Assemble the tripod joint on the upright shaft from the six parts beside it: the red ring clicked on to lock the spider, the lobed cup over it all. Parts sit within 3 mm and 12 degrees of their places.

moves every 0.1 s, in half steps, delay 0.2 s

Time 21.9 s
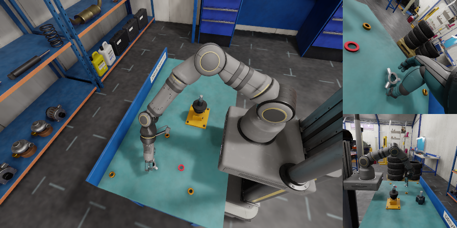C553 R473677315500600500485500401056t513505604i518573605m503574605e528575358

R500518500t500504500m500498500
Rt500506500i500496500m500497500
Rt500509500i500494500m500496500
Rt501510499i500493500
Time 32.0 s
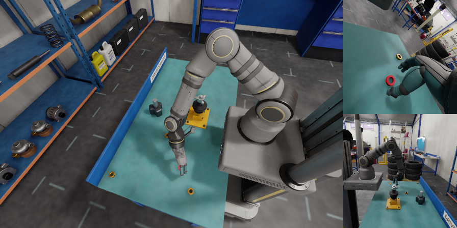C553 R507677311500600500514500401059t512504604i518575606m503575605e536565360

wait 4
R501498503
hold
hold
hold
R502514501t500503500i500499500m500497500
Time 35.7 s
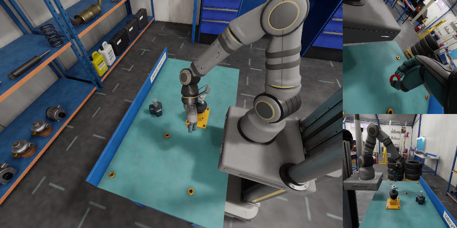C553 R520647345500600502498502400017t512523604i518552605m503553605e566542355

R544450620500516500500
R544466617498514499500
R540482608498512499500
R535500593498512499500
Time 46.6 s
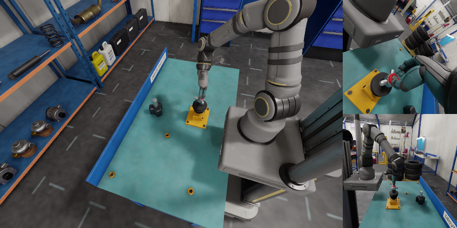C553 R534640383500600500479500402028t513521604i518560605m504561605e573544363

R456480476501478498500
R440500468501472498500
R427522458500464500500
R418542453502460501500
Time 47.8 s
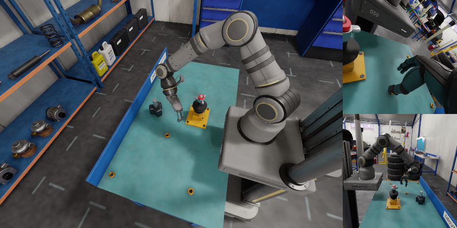C553 R502657363501600501539501408046t513510605i518569605m504569605e550559371

R449582460500468500500
R460568466500474500500
R473546479499484502500
R487524490499492502500
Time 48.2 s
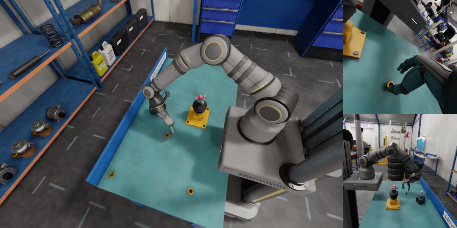C553 R492672355501600500558500418046t513510605i518569605m504569605e536574370

R497508498
hold
hold
R500514500t500506500i500496500m500496500
R499530502t500511500i500491500m500491500
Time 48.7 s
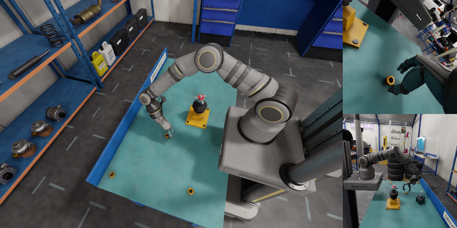C553 R490677353500600500562500422046t513510605i518569605m504569605e531581368

R499540502t500512500i500488500m500488500
R500536500t500503500i500498500m500499500
R500524500t501507498i500496499m500498499
R500514500t500503500i500496500m500496500
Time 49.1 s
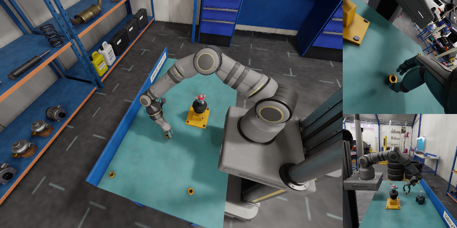C553 R490681353500600500562500422029t513519605i518561606m504561605e530584369

Rt500504499i500495499m500497499
Rt500508498i500493498m500497499
Rt501512497i500492498m500497499
hold
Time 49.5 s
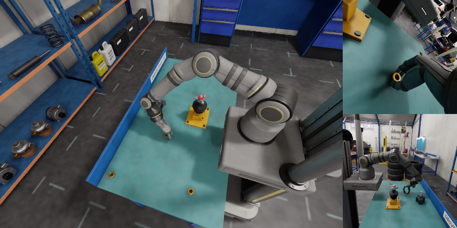C553 R489684353500600500562500422023t513522604i518558605m504557605e529586369

Rt502512497i499492498m500497499
Ri499491498m500496499
Rt501508498i499494499m500498500
hold
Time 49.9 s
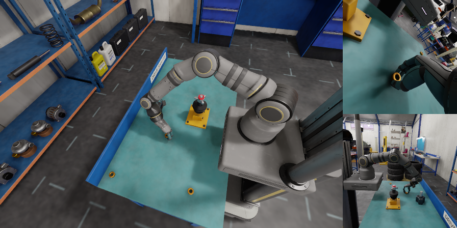C553 R489684353500600500562500422021t512524604i518557605m504557605e529586369

Rt501508498
R502498501i500493498m500497499
R502484501
R502466501502500501500
R502446504510496499500
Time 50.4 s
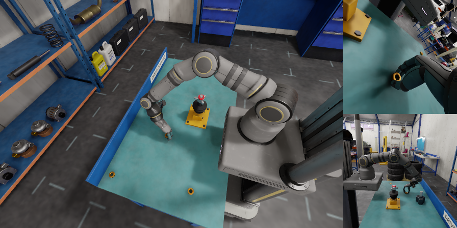C553 R489684353500600500562500422021t513524604i517557605m504557605e530586369

R507436509522494499500
R512428512533490496500
R516424516543488495500t501510497
R519422519545488495500t502512497i499492498m500497499
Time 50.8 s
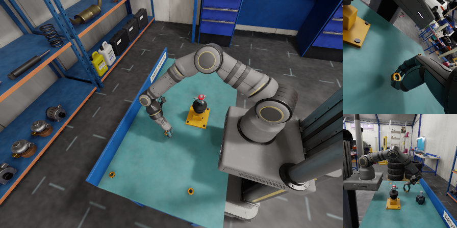C553 R490677354500600505563504423021t513523604i518557605m504557605e531580367

R522424522547488496500t502513496i499491498
R526428523547488496500t502514496i500490498m500496499
R529432522547486496500
R534438521548486494500t501513496
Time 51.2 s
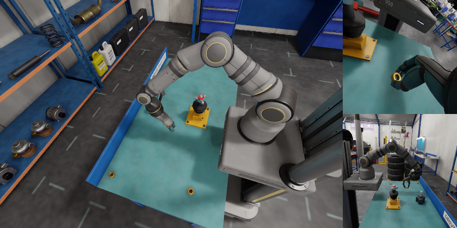C553 R493664357501596530569521430021t513524604i517557605m503557605e534567359

R537444520548486494500
R541452518548486494500
R546460513547486496500
R552470510547488496500
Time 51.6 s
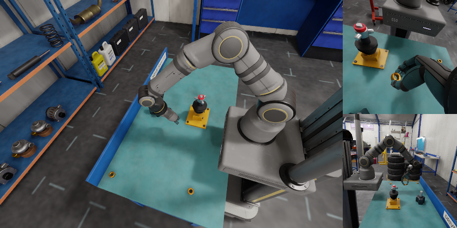C553 R498653362500584555574537444020t513524604i518557606m503556605e538557351

R558478509547488496500
R564486506548488494500
R568492504548486494500
R573500502547486496500
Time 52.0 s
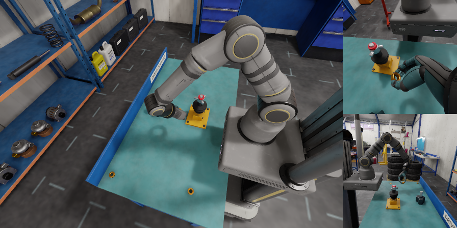C553 R507647364497565576579548462020t513524604i518557606m503556605e542552344

R576506501547488496500
R578512502547488496500
R577516504547488496500
R572518508547486496500
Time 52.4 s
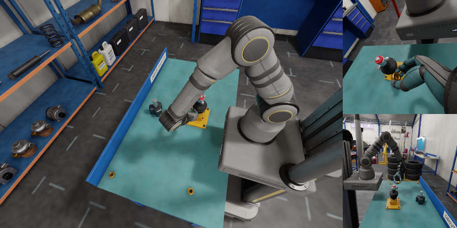C553 R518645365492542590583553483020t513524604i518557606m503556605e543550337

R564518513547488496500t502511497i499491497
R554518519543488495500t502508498i499493498m500497499
R543516519534490497500
R527510514523494497500
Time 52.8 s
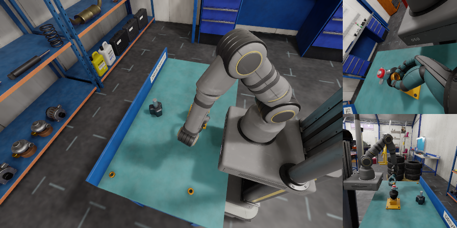C553 R531647367485516598585553504020t513524604i518557606m503556605e537555331

Rt501509498
hold
R501500503500500500500
hold
